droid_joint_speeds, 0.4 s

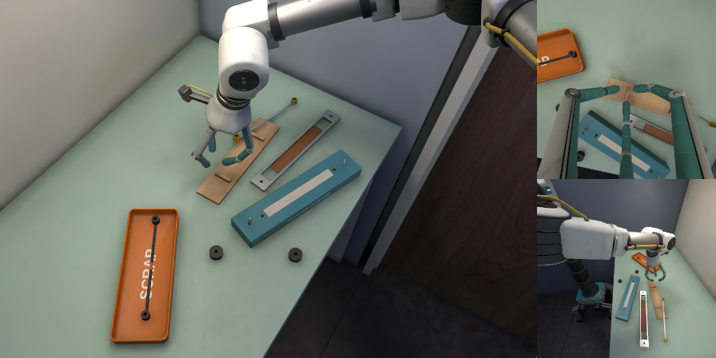R joints 86 50 -107 81 -97 58 -44, 623 -279 88, 22 1 -97, -20 -98 -6, 30, tips 0 -21 199, 19 11 199, -19 11 199. Torso joints 420. Base. Camera 250 207 881, 26 -51 -82, -86 -51 5

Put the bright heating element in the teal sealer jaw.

[-0.10, -0.18, 0.03, -0.91, 0.46, 0.37, -1.39, 0.83, 0.000, 0.000, 0.000, 0.000, 0.000, 0.000, 0.000, 0.000, 0.000, 0.002, 0.000, 0.000, 0.000]
